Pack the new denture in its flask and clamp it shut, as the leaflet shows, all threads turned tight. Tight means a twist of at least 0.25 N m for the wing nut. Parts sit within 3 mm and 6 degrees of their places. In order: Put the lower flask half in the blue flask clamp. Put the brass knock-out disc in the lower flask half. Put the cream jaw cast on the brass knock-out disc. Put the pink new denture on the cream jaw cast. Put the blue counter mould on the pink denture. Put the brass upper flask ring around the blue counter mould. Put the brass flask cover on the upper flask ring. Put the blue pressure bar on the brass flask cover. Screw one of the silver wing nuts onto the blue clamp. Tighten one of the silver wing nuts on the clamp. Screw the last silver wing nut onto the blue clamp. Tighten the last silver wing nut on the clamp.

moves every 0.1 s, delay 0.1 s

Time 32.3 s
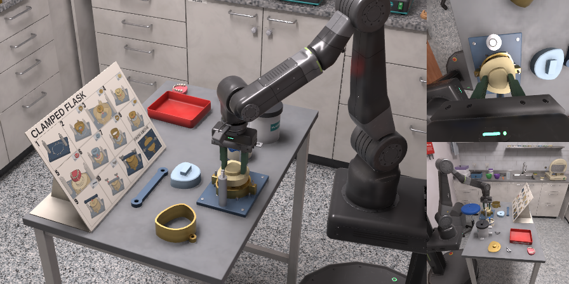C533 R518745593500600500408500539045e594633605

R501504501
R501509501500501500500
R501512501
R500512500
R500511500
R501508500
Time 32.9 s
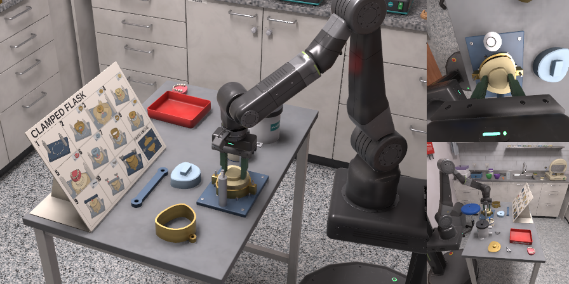C533 R518750593500600500408500540045e591634604

R501504501
R501501501
hold
hold
hold
R501500501500500500513
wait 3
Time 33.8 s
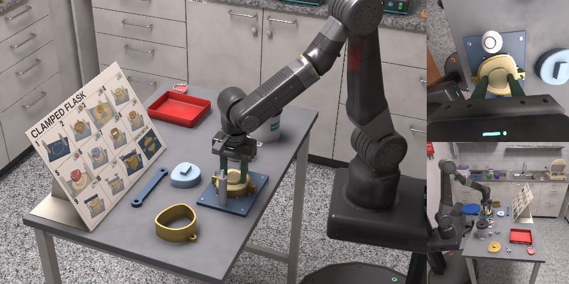C533 R519752593500600500408500540045e589635603

hold
hold
R500492500
R500479500
R499467502
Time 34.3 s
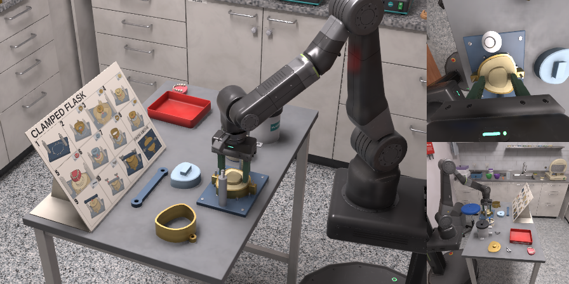C533 R518750593500600500408500540058e590635603

R496459507
R487465518500500500514
R476480531
R468494540
R466499543500499500500
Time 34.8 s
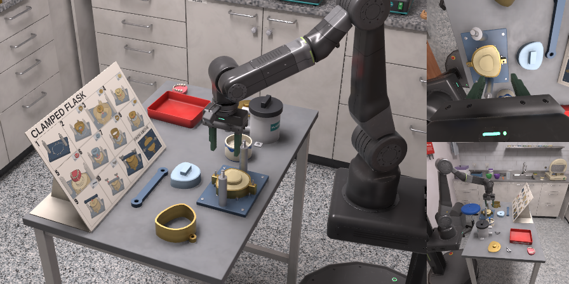C533 R511734603500600500408500540058e594633608

R468500544500498501500
R471501545500497501500
R474501547
R477501549501498500500
R481501551501498500500
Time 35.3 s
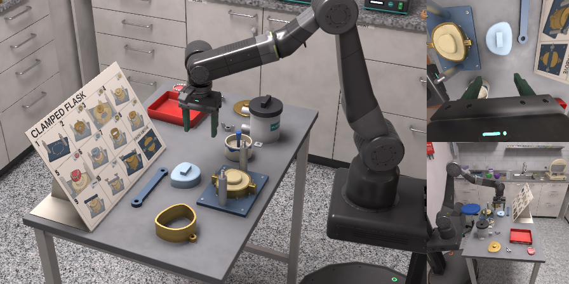C533 R494735627500600499407500537072e579638613

R485502552501498500500
R488502552501498501500
R491502553500498501500
R494502553500498500500
R496503553501498500500
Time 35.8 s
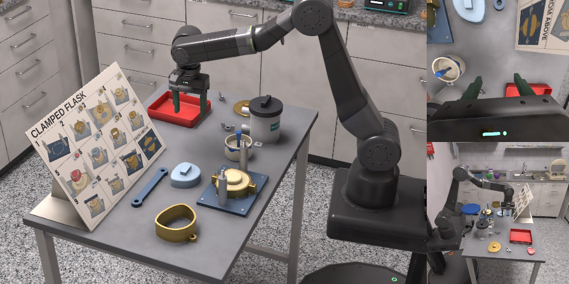C533 R486736656500600499406500533072e568643624

R496503553501498500500
R496504554500498500500
R495506553500498501500
R494507553501498501500
R493507552501498500500
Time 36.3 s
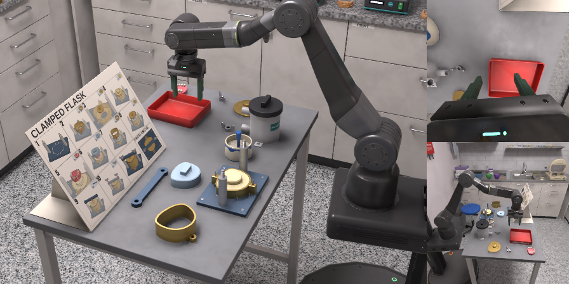C533 R483739685500600499404500529072e559651637

R492509552501498500500
R491510551500498500500
R491512551500498500500
R490513550501498501500
R490513548501498501500
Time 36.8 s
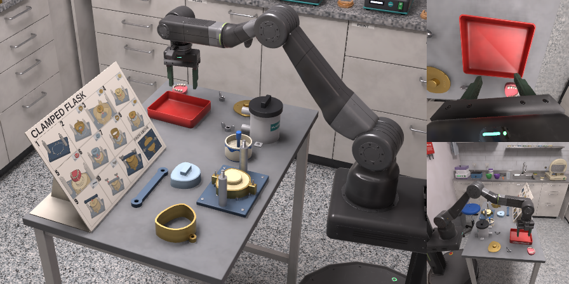C533 R478745714501600499403501525072e549666654

R491512543
R492512536500499500500
R495511525
R498512512
R499509503
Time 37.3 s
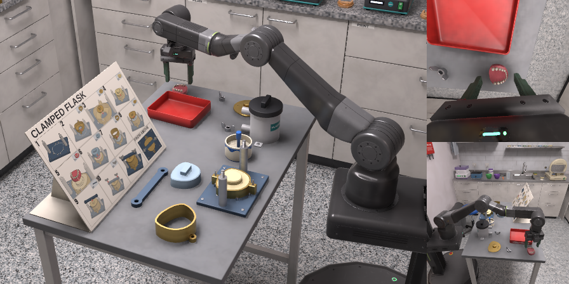C533 R474752734500600499403501523072e540688669

R500505499
hold
hold
hold
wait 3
R501498498
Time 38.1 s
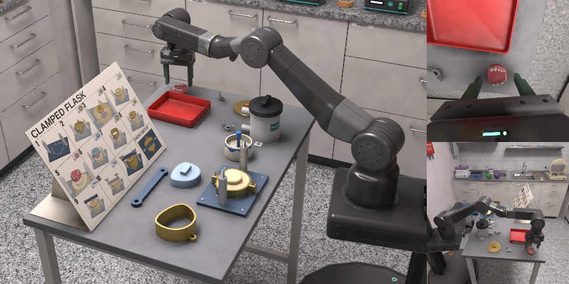C533 R474754734500600499403500523072e540689669

hold
R500499498
hold
hold
R502503501
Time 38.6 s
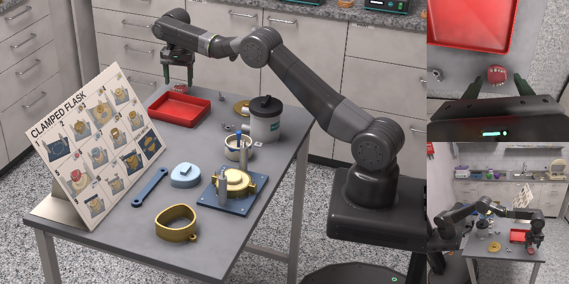C533 R473754734500600499403500523072e540689669

R502507502501499500500
R502512502
R501513500500499500500
R501512499
R501509498
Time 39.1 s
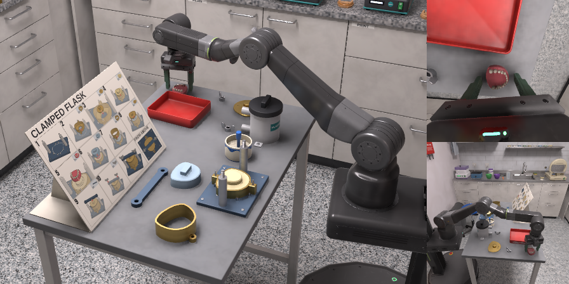C533 R474760735500600500402500522072e540690670

hold
R500500499
hold
R501499499500500500469
R501499499
hold
